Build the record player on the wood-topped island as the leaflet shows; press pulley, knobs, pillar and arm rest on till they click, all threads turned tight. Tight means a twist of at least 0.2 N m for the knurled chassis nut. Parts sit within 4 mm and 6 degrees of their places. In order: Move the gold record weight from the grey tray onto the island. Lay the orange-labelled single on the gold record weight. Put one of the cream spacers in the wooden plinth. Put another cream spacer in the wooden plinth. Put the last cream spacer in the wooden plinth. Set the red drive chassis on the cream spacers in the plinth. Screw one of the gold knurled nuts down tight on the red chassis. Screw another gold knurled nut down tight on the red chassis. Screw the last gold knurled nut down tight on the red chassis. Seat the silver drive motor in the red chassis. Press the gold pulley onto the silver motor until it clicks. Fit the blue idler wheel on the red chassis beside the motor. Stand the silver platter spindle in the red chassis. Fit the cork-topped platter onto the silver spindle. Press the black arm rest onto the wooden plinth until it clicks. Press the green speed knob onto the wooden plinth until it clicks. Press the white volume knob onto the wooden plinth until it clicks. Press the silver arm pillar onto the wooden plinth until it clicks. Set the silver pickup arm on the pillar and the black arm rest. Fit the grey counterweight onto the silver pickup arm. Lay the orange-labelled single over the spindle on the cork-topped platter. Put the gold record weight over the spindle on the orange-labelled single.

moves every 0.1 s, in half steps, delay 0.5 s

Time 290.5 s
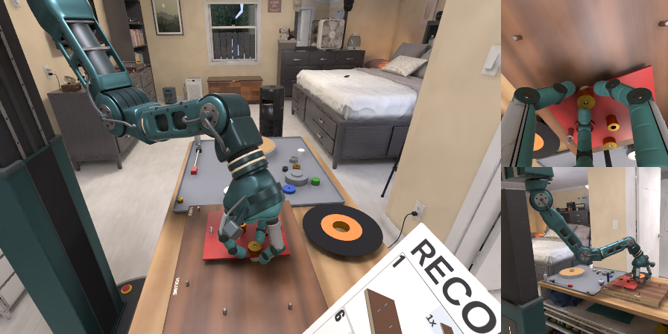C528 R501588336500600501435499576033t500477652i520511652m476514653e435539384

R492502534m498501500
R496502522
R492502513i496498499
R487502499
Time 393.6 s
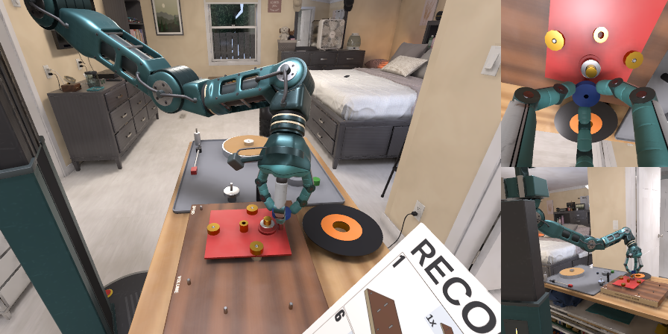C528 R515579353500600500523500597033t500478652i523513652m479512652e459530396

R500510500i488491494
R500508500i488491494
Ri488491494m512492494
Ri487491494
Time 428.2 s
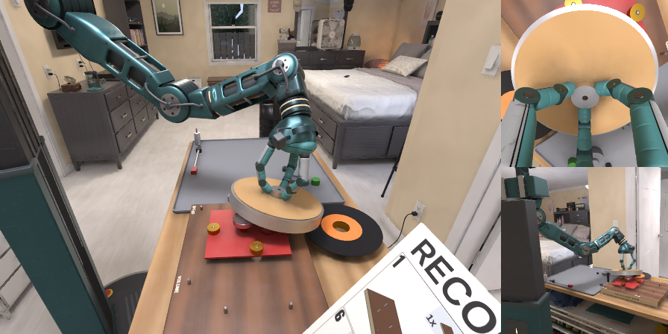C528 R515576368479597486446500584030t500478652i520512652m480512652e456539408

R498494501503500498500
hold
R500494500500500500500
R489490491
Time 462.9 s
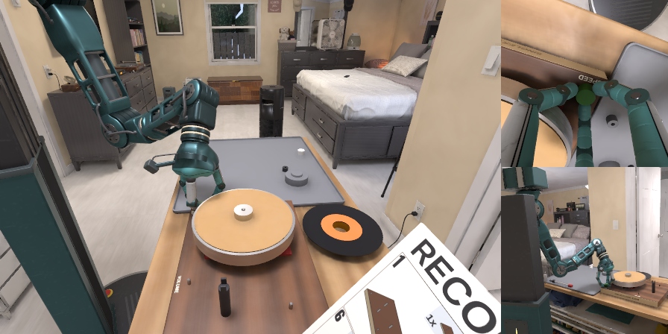C528 R470591375500600500513500599024t500481652i519511653m483510652e416558416

R559474576501460502500t500498500
R575482594502450506500
R585486605502444511500t500499500
R584486607503444512500
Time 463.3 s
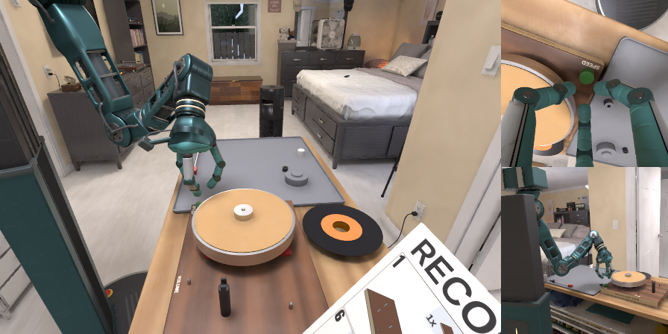C528 R471577376506600496511503599031t500477652i521512652m479512652e419557415

R584484607503444508500
R583484606502444503500
R581488607502444499500
R582492608502442499500
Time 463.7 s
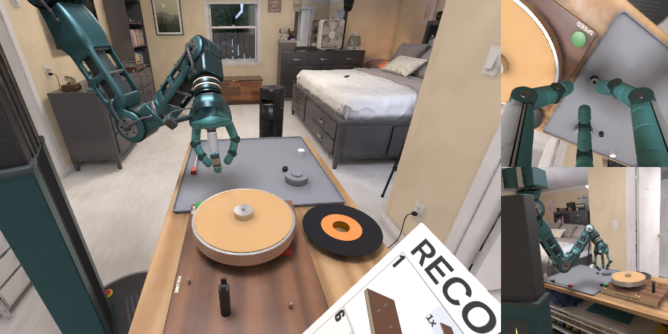C528 R480570387507600497490504599035t500474652i522513653m478513652e426555419

R584500607502442499500
R584506607502444499500
R584512607501444497500
R584512607501444497500
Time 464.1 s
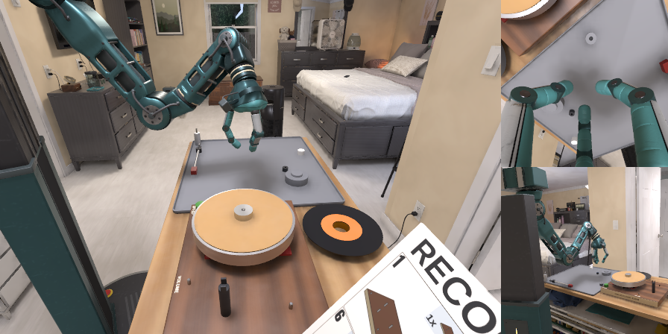C528 R500567412500600500447500585035t500474652i522513653m478513652e438549426

R584512607502444496500
R583512606503444498500
R576512596503448498500
R567510582502456496500
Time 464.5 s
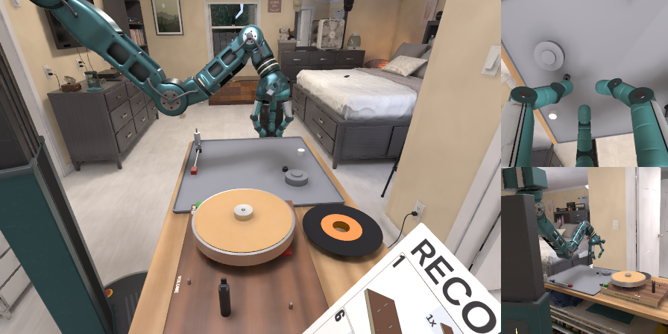C528 R517566434499600500418499557035t500474652i522513653m478513652e446541435

R554508562502466496500
R540504548501474497500
R522502526
R510500508502496499500
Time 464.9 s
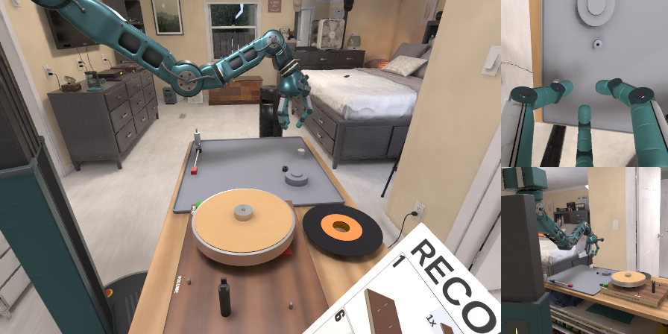C528 R534569456499600499402499520035t500474652i522513653m478513652e456529443

R503502498
R501500497502500499500
hold
hold
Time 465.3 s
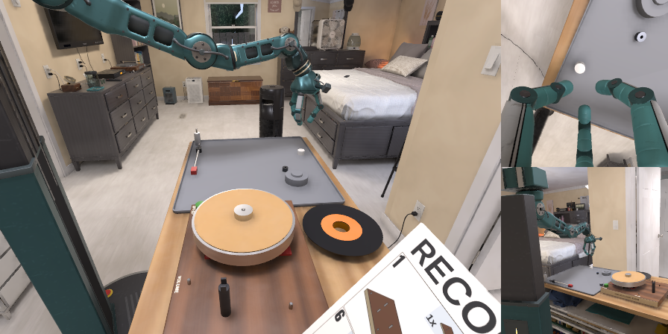C528 R546570470500600499400500494035t500474652i522513653m478513652e465512449

R502500499
R502508499e500508500
R502522499e500524500
R500540500e500542500
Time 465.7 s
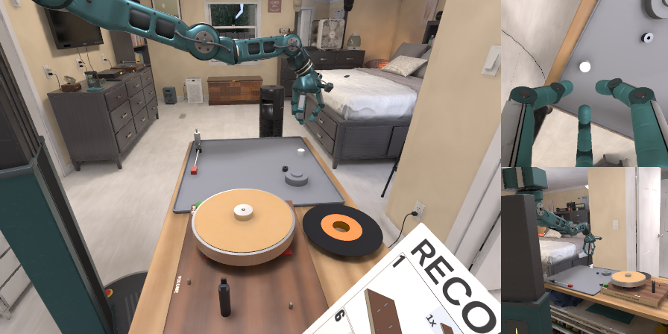C528 R547570471500600500400500492035t500474652i522513653m478513652e466509450

R500552500e500548500
R500558500e500548500
R500556500e500546500
R500550500e500546500
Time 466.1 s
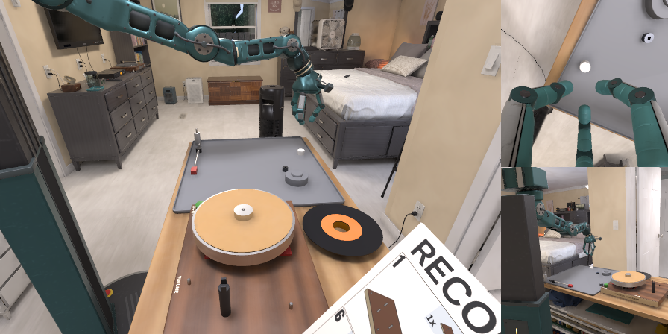C528 R547571471500600500400500492035t500474652i522513653m478513652e466510450

R500542500e500548500
R500530500e497546499
R500514500e500528500
Re500508500
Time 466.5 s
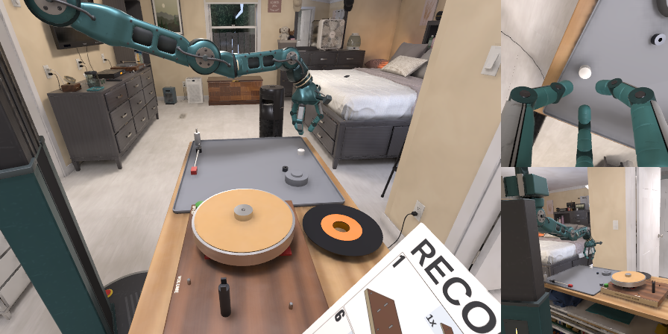C528 R547580471500600500400500492035t500474652i522513653m478513652e466519450

hold
hold
hold
R500484500500506500500i499500500
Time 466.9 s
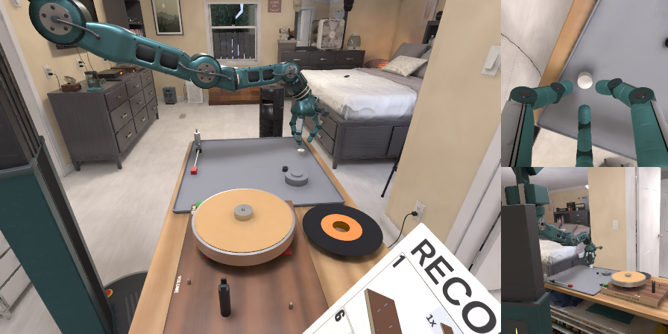C528 R547590471500600500400500492035t500474652i522513653m478513652e466529450

R500466500500514500500t500503499i495497498m504498498
R500458500500516500500t500501500i499500500m500500501
R497464499500512500500t500502499i496498498m503498499
R498478501500506500500t500499501i502501501m499501501
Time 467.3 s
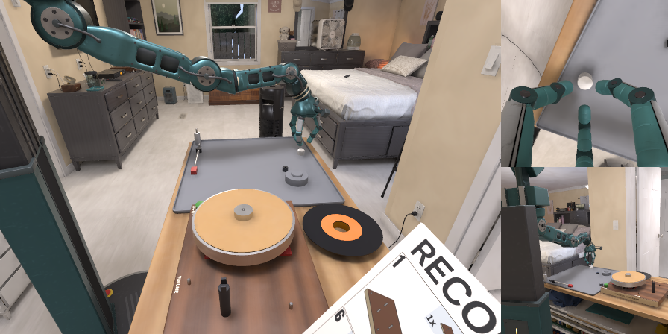C528 R547590471500600500400500492035t500474652i522513653m478513652e466530450

hold
Rt500499501
hold
R500502500
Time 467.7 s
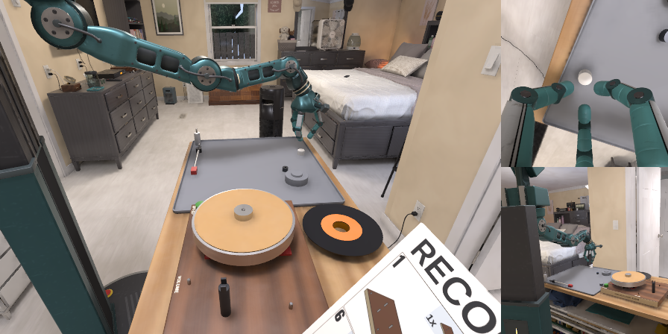C528 R547585471500600500400500500031t500475652i520511652m480512651e466529450

R499510498e501506502
R499526498e500520500
R499542498e500532500
R500544500e501534502
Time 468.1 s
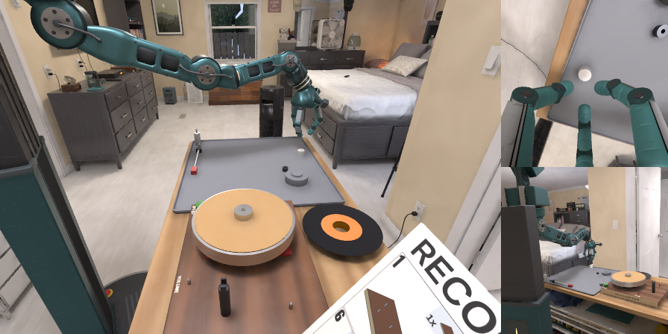C528 R547582471500600500400500502033t500475653i521512652m479512652e466529451

R501536502e501532502
R501522502e501532502
R500508500e501522502
Re503510501
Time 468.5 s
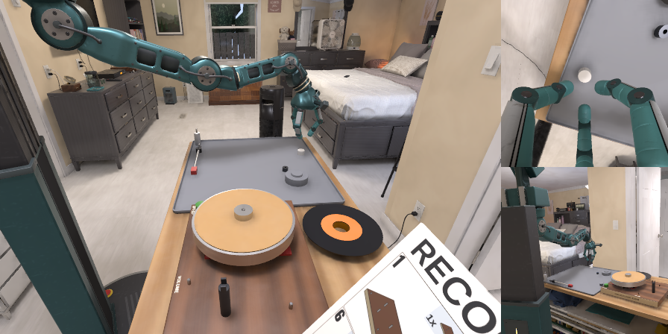C528 R547585471501600500400501502033t500475653i521512653m479512652e466530451

hold
hold
hold
R500516500498502501500
